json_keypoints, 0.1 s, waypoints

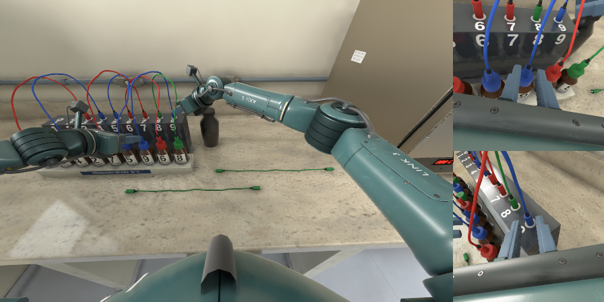R 644 160 205, 41 75 -51, 88 -48 0, 23. L 524 292 166, 81 -30 -50, -35 -94 1, 23. Base. Camera 113 -2 462, 75 -2 -66, -3 -100 0
{"right": {"points": [594.7, 70.0, 266.2, 625.2, 170.8, 204.7, 663.2, 150.0, 204.6]}, "left": {"points": [427.2, 328.6, 226.5, 516.9, 271.8, 166.5, 532.0, 312.5, 166.2]}, "base": [0.0, 0.0, 0.000]}

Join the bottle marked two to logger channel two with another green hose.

{"right": {"points": [559.7, 6.0, 277.9, 590.4, 107.1, 217.0, 628.4, 86.2, 217.0]}, "left": {"points": [407.3, 334.9, 246.5, 496.9, 278.0, 186.4, 512.0, 318.7, 186.0]}, "base": [0.0, -0.5, 0.000]}
